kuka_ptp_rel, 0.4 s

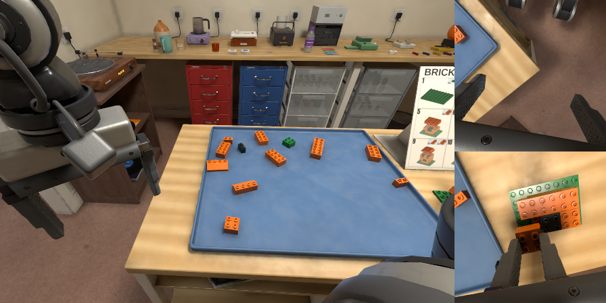R joints 69 128 -88 76 -74 79 -12, 53 -708 894, 0 0 -100, -65 -76 0, 24. L joints 98 13 -76 105 -78 103 -86, 341 -10 997, 0 0 -100, 0 100 0, 110. Torso joints 339. Base. Camera 112 -47 1224, 65 -43 -62, -55 -84 0

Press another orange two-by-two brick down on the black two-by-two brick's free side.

R: PTP_REL {A1 0.17, A2 -0.07, A3 -0.59, A4 -0.08, A5 0.05, A6 -0.27, A7 -0.12}
R: GRIP(0.4)
SET_base({forward 0.0, left 0.0, turn_left 0.16})
